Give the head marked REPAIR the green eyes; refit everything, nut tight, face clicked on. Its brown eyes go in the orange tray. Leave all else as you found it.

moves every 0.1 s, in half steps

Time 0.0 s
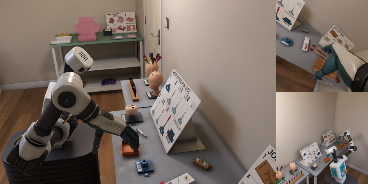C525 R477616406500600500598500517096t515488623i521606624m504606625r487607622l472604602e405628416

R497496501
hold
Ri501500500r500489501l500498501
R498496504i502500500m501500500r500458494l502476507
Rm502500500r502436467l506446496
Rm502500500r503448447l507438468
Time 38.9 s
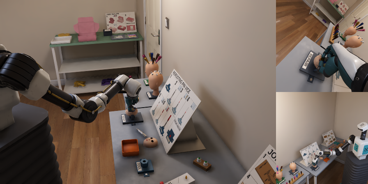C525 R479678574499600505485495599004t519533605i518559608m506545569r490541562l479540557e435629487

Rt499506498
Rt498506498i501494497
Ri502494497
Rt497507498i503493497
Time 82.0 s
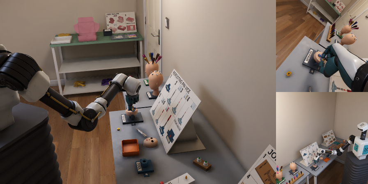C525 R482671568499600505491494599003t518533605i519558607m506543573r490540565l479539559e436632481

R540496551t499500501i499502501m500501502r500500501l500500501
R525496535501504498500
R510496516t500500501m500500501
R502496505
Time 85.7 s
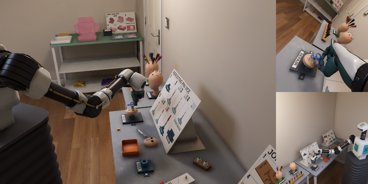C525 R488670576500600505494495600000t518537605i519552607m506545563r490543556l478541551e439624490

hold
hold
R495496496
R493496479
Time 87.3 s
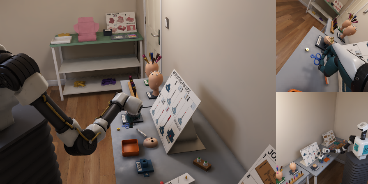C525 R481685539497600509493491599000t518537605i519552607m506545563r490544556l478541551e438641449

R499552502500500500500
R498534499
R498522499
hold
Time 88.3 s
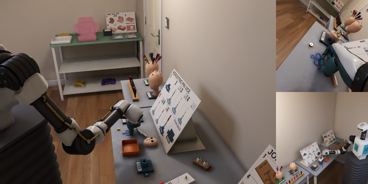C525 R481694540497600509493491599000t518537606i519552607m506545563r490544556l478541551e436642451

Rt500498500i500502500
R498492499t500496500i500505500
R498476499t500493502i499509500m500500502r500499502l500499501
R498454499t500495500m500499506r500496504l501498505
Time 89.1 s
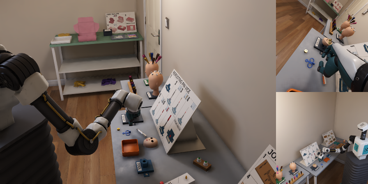C525 R481679540497600509493491599006t518532606i518562608m506544570r490541562l479539556e441640448

R498428499r500500502
R497450501m500500502r500500502
R497472501m500500501
R497488501
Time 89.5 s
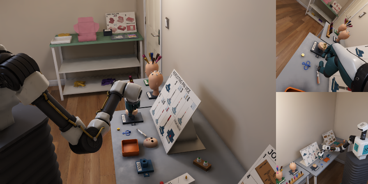C525 R481665540497600509493491599005t518532606i518562608m506544574r490540566l479539559e444638447

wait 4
R497498501
hold
R497498501
hold
hold
hold
Rt500497505i499504506
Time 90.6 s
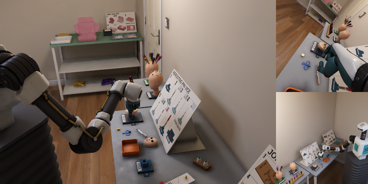C525 R481666540497600509493491599005t518532606i518562608m506543574r490540566l479539559e444638447

Rt500485514i497517515
Rt501469518i497533517
Rt499464513i498534510
Rt499471504i500526501
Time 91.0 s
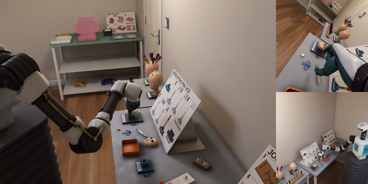C525 R481666540497600509493491599049t518504625i515594626m506543574r490540566l479539559e444638447

Rt497483498
hold
hold
hold
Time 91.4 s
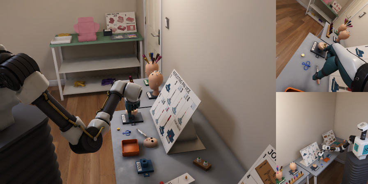C525 R481666540497600509493491599071t515488623i515604624m506543574r490540566l479539559e444638447

hold
R498496508500508500500t500517502i500488501
R497496514500516500500t500518502
R498496523497524501500i500488500
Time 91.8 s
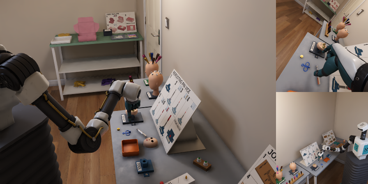C525 R481666542497600509500491600050t515502625i515592626m506543574r490540566l479539559e442639449

R499496529497530501500t500511500i500490500
R501494534497536501500t500511500i500488500
R502496532496536498500t500512500i500488500
R500496531496536498500t500511500i500489500
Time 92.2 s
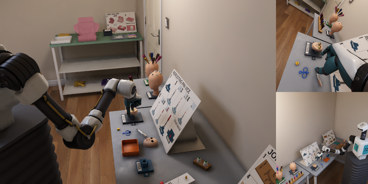C525 R482665548498600507525494597031t515515625i515579625m506543574r490540566l479539559e435641458

R499496533496536498500t500509500i500488500
R499496533497538501500t500508500i500489500
R499496533497538501500t500507500i500494500
R500496531498536499500t500504500i500497500
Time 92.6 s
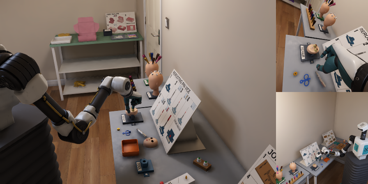C525 R483665555499600505550496587016t515525625i515568626m506543574r490540566l479539559e427641469

R501496534496536498500t500502499i500496499
R501494534496536500500t500506498i501492498m500500498r500500498l500501499
R499494533497536501500t500501500i500499500m500500501r500500501l500501500
R500496531498536499500m500500501r500500501
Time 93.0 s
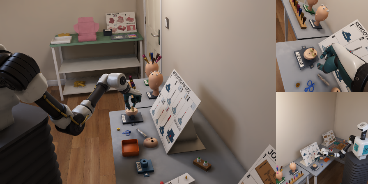C525 R483665562500600503570498571011t515528624i516564625m506543574r490540566l479539559e421639480

R500496531498536499500i499504501m500500501r500500501l500500501
R500494531496536500500
R500494531496536500500
R498496526498534499500
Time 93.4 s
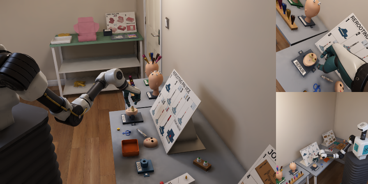C525 R484665568500600501585500553013t515526625i515567625m506543574r490540566l479539560e419633490

R499498520498530499500
R497510514498518499500
R497518510
R498516504
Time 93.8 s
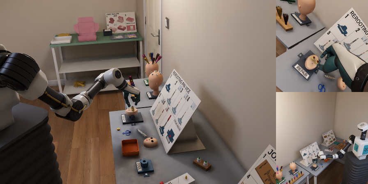C525 R484668572500600500591500541014t515526625i515567625m506543574r490540566l479539560e418630495

hold
hold
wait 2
R496510498
R496524498
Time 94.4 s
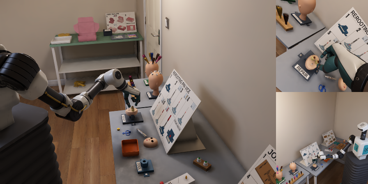C525 R484668572500600500591500541014t515526625i515567625m506543574r490540566l479539560e418630495

R496528498
R498520499t499507500i500495500
R498510499
R496504498t500506500i501495500
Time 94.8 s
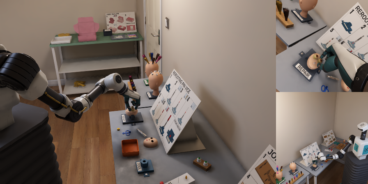C525 R484674572500600500591500541010t515529625i515565626m506543574r490540566l479539560e418631494

Rt500506500i500494500
Rt500502499i500498499
Rt501507498i501493498m500500499r500500499l500500499
Rt501512496i502489496m500500497r500500497l501500497
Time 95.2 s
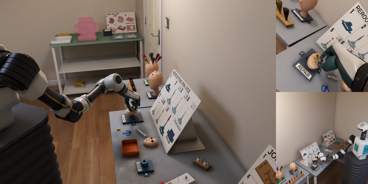C525 R484674571500600500591500541004t515533625i515561625m506543574r490540566l478539559e418631494

Rt501515495i502486495
R498494499m500500497r500500497
R498490499i502486495m500500497r500500497l501500498
R498476499m500500497l500500498
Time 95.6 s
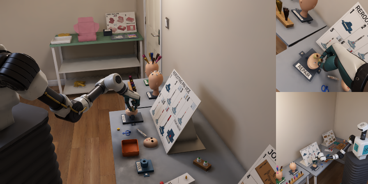C525 R484674571500600500591500541002t515535624i516560625m506544570r490540562l479539556e418631494

R498458499m500500497r500500497l500500498
R497448501m500500497r500500497l500500498
R497450501
R496462498m500500497r500501497l500501498
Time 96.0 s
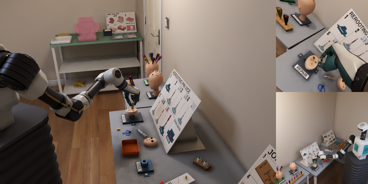C525 R484665572500600500591500541002t515535624i516560625m507544567r490540559l479539554e418630495

R496480498
Rm500500497l500501498
hold
Rm500501498r499501499l500501499
R497496496
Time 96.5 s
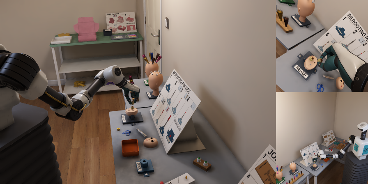C525 R484663571500600500591500541002t515535624i516560625m507544563r490541557l478541551e418630495

R497496479500498500500
R497496456500496500500r500502499
R494498430500492500500
R494496412500490500500
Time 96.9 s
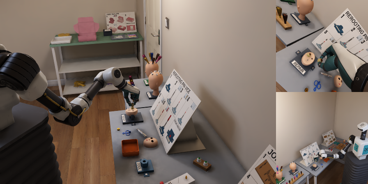C525 R484663564500600500590500544003t515535624i516560625m507545563r490543556l478541551e417635489

R494498399500490500500
R494496395500488500500
R494498395500488500500
R493496396500488500500
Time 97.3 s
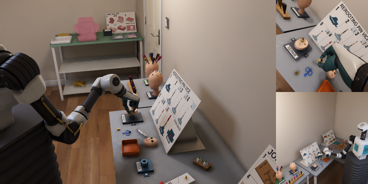C525 R483663542500600501586499551003t515535624i516560625m507545563r490543556l478541551e417644470

R493496396499488502500
R494496395499488502500
R495498393500488500500
R495500397500488500500
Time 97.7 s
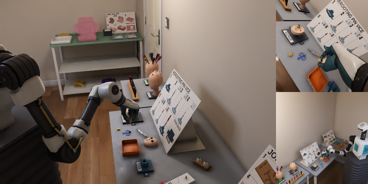C525 R482663523500600501582500557003t515535624i516560625m507545563r490543556l478541551e424647443

R495506411498490499500
R495516428497492501500
R495526460
R497530488
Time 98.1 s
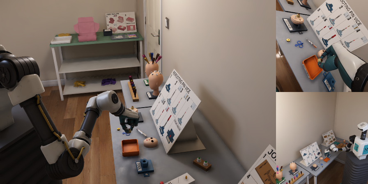C525 R481666505500600500578500563003t515535624i516560625m507545563r490543556l478541551e432640418

R496520503
R498506504500500500500
hold
hold
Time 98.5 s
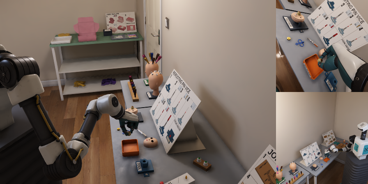C525 R481670505500600500578500563003t515535624i516560625m507545563r490543556l478541551e430640418

hold
hold
hold
R497496505
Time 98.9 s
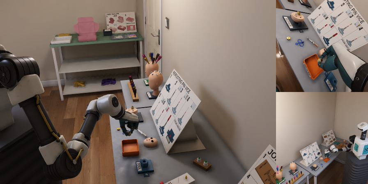C525 R481670505500600500578500563003t515535624i516560625m507545563r490543556l478541551e430640418

hold
hold
hold
R499516502
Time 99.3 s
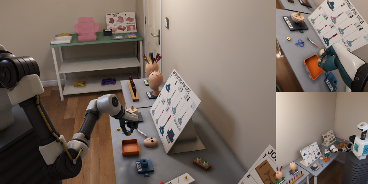C525 R481670505500600500578500563003t515535624i516560625m507545563r490543556l478541551e430641419

R497536501
R497554501
R497560501
R497556501
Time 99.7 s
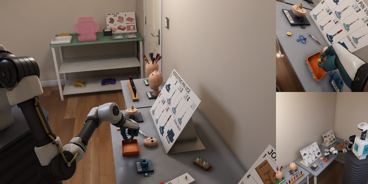C525 R481681505500600500578500563003t515535624i516560625m507545563r490543556l478541551e425643420

R497544501
R499530502
R499520502
R499510502
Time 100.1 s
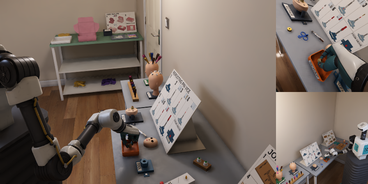C525 R481687505500600500578500563003t515535624i516560625m507545563r490543556l478541551e421644421

hold
hold
R497496501t501510497i502489497
R499494502t500503499i500496499
Rt500499500i500501500
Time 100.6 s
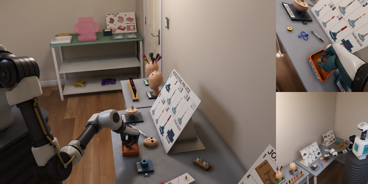C525 R481688505500600500578500563003t515535624i516561625m507545563r490543556l478541551e421644421

R499492502t500497500i500503500
R497476501t500496500i500504500
R497452501t500497500
R499424502t500497500m500500502r500499502l500499501
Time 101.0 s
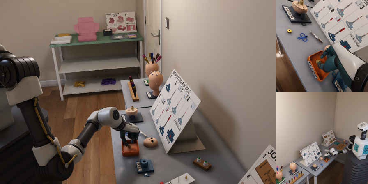C525 R481683505500600500578500563009t514530624i515565625m507545563r490543556l478541551e423644420

R503406499t501497500i500502500m500497504r500496504l501497503
R522410486500504500500m500500505r500499505l501498505
R545426471500508500500m500498506r500499503l500499503
R565454458500514500500t500499500m499501507r500501505l500500502
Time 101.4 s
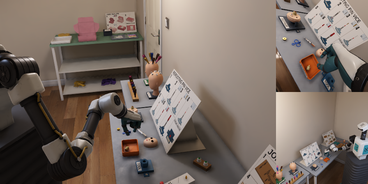C525 R484667503500600500579500561012t515528624i515566625m507543567r490541560l479539555e439634412

R575480452500518500500l500501503
R568494456500526500500
R555496465500534500500m500500502r500500502l500501503
R554496471500534500500
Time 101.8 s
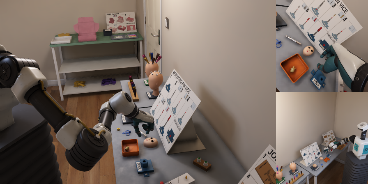C525 R498663493500600501587500549013t515527624i516567626m506544573r490541564l478540558e457612403

R566496474498528499500r500499501l501500501
R585498472498518499500r500499501l501499501
R599498471
R606498470
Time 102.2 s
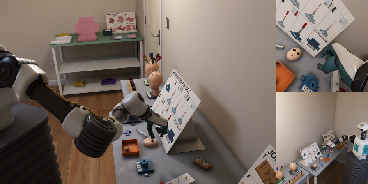C525 R513664487500600500595500533013t515527624i516567626m506543574r490540566l479539560e465599403

R605496471
R604496471
R604494471
R604496471
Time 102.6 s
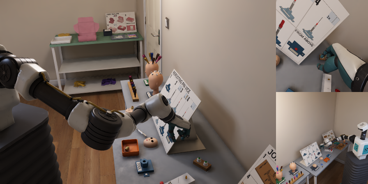C525 R539663480500600500595500533013t515527624i516567626m506543574r490540566l479539560e468599407

R604498471
R586518475
R562542483
R530552493
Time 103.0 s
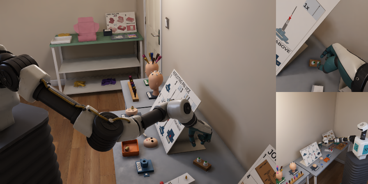C525 R558667474499600501595501532013t515527624i516567626m506543574r490540566l479539560e467611421

R507546499
R495528502
hold
hold
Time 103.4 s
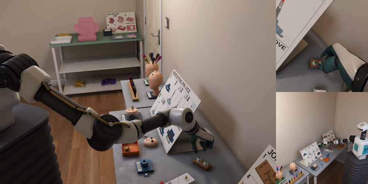C525 R559674474500600500595500533013t515527624i516567626m506543574r490540566l479539560e466615426

hold
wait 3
R496494498
hold
hold
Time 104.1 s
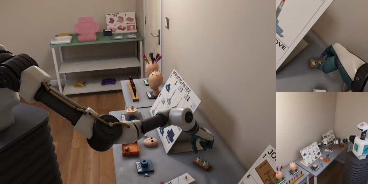C525 R559674474500600500595500533013t515527624i516567626m506543574r490540566l479539560e466615426

hold
R496512500
R493528501
R493540501
